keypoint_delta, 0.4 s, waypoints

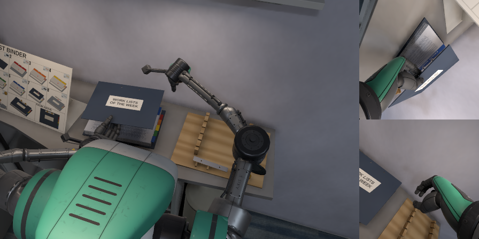R 24 891 892, 2 100 8, 7 -8 99, 18, tips 15 30 125, 24 63 126, 6 63 125, -10 40 66, -21 39 59. L -230 1056 853, 37 -20 91, 3 -97 -23, 0, tips 16 -41 124, 21 -54 126, 4 -52 124, -13 -49 121, -28 -51 109. Base. Camera 2050, 4 77 63, 100 -5 0

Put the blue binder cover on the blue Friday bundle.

R498520507497501502495499510t500500500m500500500l500500501 L487501504503529506501539502t503464480i499524488m500507496r501504498l500500500 B500500500
